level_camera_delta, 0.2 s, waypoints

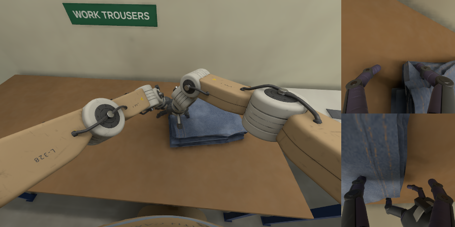R 11 524 439, -15 91 40, -99 -12 -10, 126, tips 0 -77 145, 0 74 146. L -15 560 552, 25 77 59, 92 -38 10, 75, tips 0 46 146, 0 -45 147. Base. Head 3 49. Camera 1414, 0 75 66, 100 0 0

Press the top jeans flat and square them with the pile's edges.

R494502500500500502493t500508503i500499500 L500502499500500501498t500498500i500500500 B500500500
